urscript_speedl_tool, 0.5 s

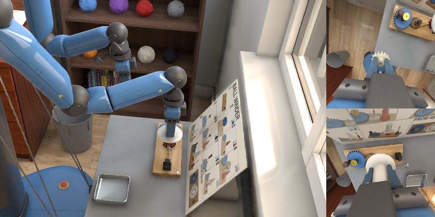R 81 985 1035, 0 100 0, 1 0 -100, 39. L -81 950 1228, 17 98 -5, 0 -5 -100, 21. Base. Camera 1124, 4 65 76, 100 -6 0

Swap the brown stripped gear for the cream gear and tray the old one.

speedl(in_tool([-0.002, 0.001, -0.028, 0.00, 0.00, 0.00]), a=5) # right
rq_move(177) # right
speedl(in_tool([-0.002, -0.005, -0.018, 0.00, 0.02, 0.00]), a=5) # left
rq_move(254) # left
set_base([0.000, 0.000, 0.000])
